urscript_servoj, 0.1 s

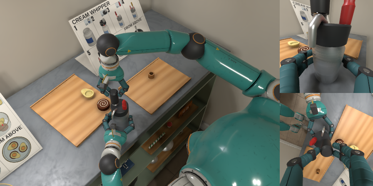R joints 131 15 -72 51 -75 101 -145, 497 128 206, 1 0 -100, 85 53 1, 30, tips 0 -24 146, 12 23 147, -12 23 147. L joints 17 34 -1 130 -114 44 -114, 476 128 55, 65 -73 -19, -75 -67 0, 65, tips 0 44 145, 12 -38 146, -12 -38 146. Torso joints 434. Base. Camera -25 463 963, 47 -42 -78, -67 -74 -1
servoj([2.2777, 0.2569, -1.2631, 0.8941, -1.3165, 1.7599, -2.5392]) # right
rq_move(193) # right
set_thumb([0.000, -0.024, 0.146]) # right
set_index([0.012, 0.023, 0.147]) # right
set_middle([-0.012, 0.023, 0.147]) # right
servoj([0.3024, 0.5976, -0.0183, 2.2623, -1.9916, 0.7659, -1.9873]) # left
rq_move(124) # left
set_thumb([0.000, 0.044, 0.145]) # left
set_index([0.012, -0.038, 0.146]) # left
set_middle([-0.012, -0.038, 0.146]) # left
set_torso([0.434])
set_base([0.000, 0.000, 0.0000])

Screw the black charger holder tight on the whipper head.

servoj([2.2776, 0.2552, -1.2623, 0.8904, -1.3160, 1.7612, -2.5482]) # right
rq_move(231) # right
set_thumb([0.000, -0.015, 0.143]) # right
set_index([0.012, 0.015, 0.145]) # right
set_middle([-0.012, 0.016, 0.145]) # right
servoj([0.3010, 0.5961, -0.0182, 2.2628, -1.9925, 0.7656, -1.9868]) # left
rq_move(154) # left
set_thumb([0.000, 0.016, 0.140]) # left
set_index([0.012, -0.016, 0.141]) # left
set_middle([-0.012, -0.015, 0.142]) # left
